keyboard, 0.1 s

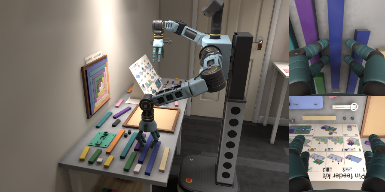R 90 369 1561, 0 100 0, -26 0 -97, 112, tips 19 -66 131, 19 66 131, -19 66 131, -19 -66 131. L 9 654 967, 0 100 0, 97 0 -25, 28, tips 19 22 131, 19 -22 131, -19 -22 131, -19 22 131. Base. Camera 675, -1 38 92, 100 1 0

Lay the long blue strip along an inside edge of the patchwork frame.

L> a1 f1
